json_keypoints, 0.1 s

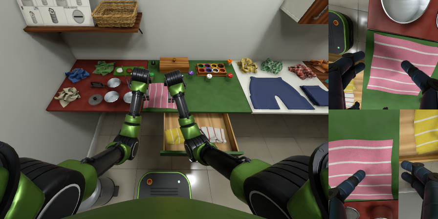R 625 -44 915, 1 0 -100, -100 0 -1, 65, tips 0 -42 145, 12 40 147, -12 41 147. L 634 120 925, 1 0 -100, 100 7 1, 66, tips 0 42 145, 12 -41 147, -12 -41 147. Base. Head 0 57. Camera 104 0 1565, 54 0 -84, 0 -100 0
{"right": {"points": [623.8, -43.9, 1034.9, 668.0, -43.6, 915.4, 582.6, -43.8, 914.4], "thumb": [0.0, -42.0, 145.4], "index": [11.5, 40.2, 146.9], "middle": [-11.5, 40.7, 146.5]}, "left": {"points": [632.9, 119.3, 1045.2, 677.1, 122.8, 925.7, 591.7, 116.8, 924.7], "thumb": [0.0, 41.9, 145.5], "index": [11.5, -40.8, 146.9], "middle": [-11.5, -40.9, 147.0]}, "base": [0.0, 0.0, 0.000], "head": [0.001, 1.002]}

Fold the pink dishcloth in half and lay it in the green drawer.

{"right": {"points": [678.1, -52.1, 1036.7, 722.7, -51.9, 917.3, 636.7, -51.9, 916.2], "thumb": [0.0, -42.4, 145.4], "index": [11.5, 40.6, 146.9], "middle": [-11.5, 41.1, 146.5]}, "left": {"points": [684.2, 110.1, 1041.2, 728.3, 112.8, 921.6, 642.2, 108.3, 920.8], "thumb": [0.0, 42.4, 145.3], "index": [11.5, -41.2, 146.9], "middle": [-11.5, -41.2, 147.0]}, "base": [0.0, -0.2, 0.000]}
